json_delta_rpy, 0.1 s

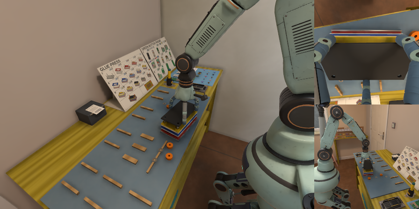R 351 -21 114, -1 0 -100, 62 78 0, 128, tips 0 -71 148, 60 32 148, -66 37 147. Base. Camera 160 536 575, 43 -70 -58, -87 -49 -5

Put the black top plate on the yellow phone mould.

{"arm": {"position": {"x": 0.2, "y": -0.1, "z": -2.5}, "grip": 0.79}}
